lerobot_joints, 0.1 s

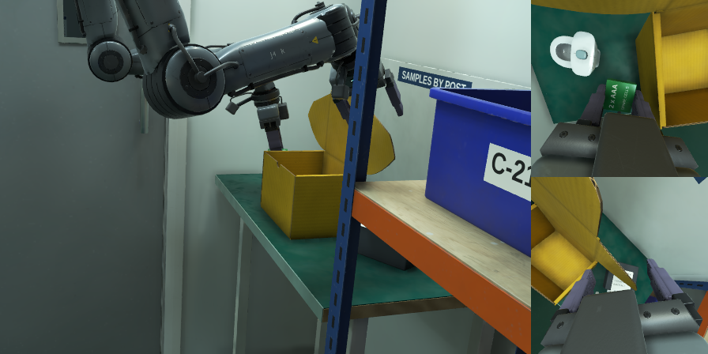R joints 18 10 -19 98 -41 -67 7, 591 -89 280, 59 22 -78, 72 -58 38, 88. L joints 6 7 -1 89 -38 -76 19, 505 230 127, 27 -3 -96, -33 -94 -6, 46. Torso joints 626. Base. Camera 23 -1136 467, 30 91 -27, 95 -30 7
{"right_j1.pos": 18.2, "right_j2.pos": 10.1, "right_j3.pos": -18.9, "right_j4.pos": 97.8, "right_j5.pos": -40.9, "right_j6.pos": -66.7, "right_j7.pos": 6.7, "right_grip.pos": 94, "left_j1.pos": 5.5, "left_j2.pos": 6.8, "left_j3.pos": -1.0, "left_j4.pos": 89.3, "left_j5.pos": -37.7, "left_j6.pos": -76.1, "left_j7.pos": 19.3, "left_grip.pos": 48, "t1.pos": 625.5, "forward.pos": 0.0, "left.pos": 0.0, "turn_left.pos": 0.0}

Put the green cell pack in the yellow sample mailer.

{"right_j1.pos": 18.2, "right_j2.pos": 10.1, "right_j3.pos": -18.9, "right_j4.pos": 97.8, "right_j5.pos": -40.9, "right_j6.pos": -66.8, "right_j7.pos": 6.7, "right_grip.pos": 94, "left_j1.pos": 8.4, "left_j2.pos": 2.5, "left_j3.pos": 2.8, "left_j4.pos": 91.6, "left_j5.pos": -47.5, "left_j6.pos": -81.3, "left_j7.pos": 12.9, "left_grip.pos": 46, "t1.pos": 625.5, "forward.pos": -0.1, "left.pos": -0.1, "turn_left.pos": 0.0}
